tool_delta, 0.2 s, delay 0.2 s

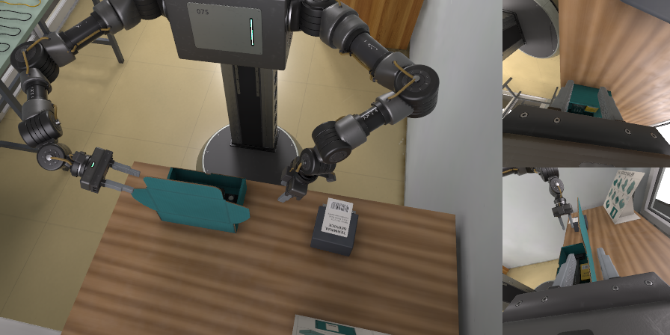R -370 982 569, 92 34 -19, -20 0 -98, 40. L 45 1122 604, -40 91 8, -20 0 -98, 46. Base. Camera 1239, -4 85 52, 100 5 0

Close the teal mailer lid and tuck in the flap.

R499501499500500500500 L536580479500462500500 B500500500
